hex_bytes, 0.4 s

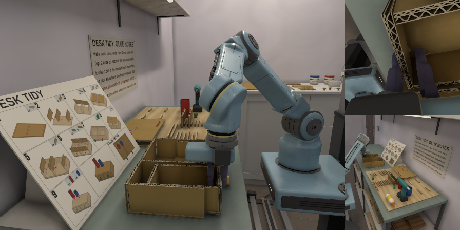R 102 294 500, 0 100 0, -99 0 14, 16. Base. Camera 1205, -1 26 96, 100 3 0

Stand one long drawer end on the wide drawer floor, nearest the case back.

8057DE802800800800CAA800800800
